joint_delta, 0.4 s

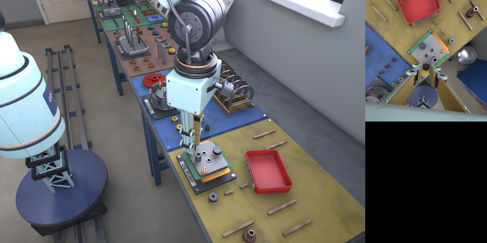R joints 48 40 105 0 35 3, 540 -556 89, 0 1 -100, -77 -64 0, 24. Torso joints 152. Camera 344 -944 584, 29 66 -69, 92 -40 0

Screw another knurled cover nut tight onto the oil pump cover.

R502500500506500886494
